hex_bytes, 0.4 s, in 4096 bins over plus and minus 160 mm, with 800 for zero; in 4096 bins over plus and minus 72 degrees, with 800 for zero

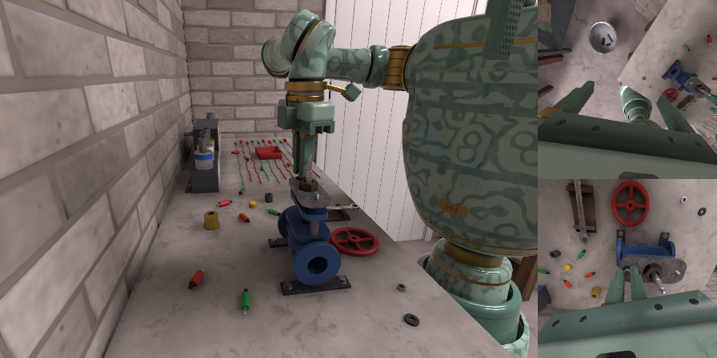R 61 162 489, 0 100 0, 42 0 -91, 12. L 198 -22 174, 0 100 0, -48 0 87, 110. Base. Camera 334, 0 35 94, 100 0 0

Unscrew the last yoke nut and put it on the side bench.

8047FD7FD801804249FFF800800800800800800000800800800
